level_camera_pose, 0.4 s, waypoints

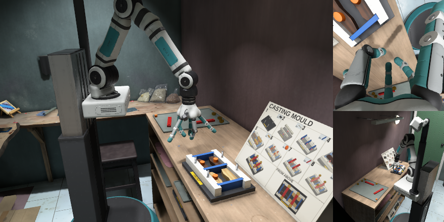R 87 470 1016, 1 100 -1, -37 2 93, 30, tips 0 -23 147, 110 -36 132, 14 19 147, -13 19 147, -110 -35 132. Base. Camera 584, -1 33 94, 100 3 0
R522617504501600499463502593030t500500500i500500500m500500500r500500500l500500500 B500500500

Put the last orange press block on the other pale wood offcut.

R509618540500600500430500572030i504499496l496499496
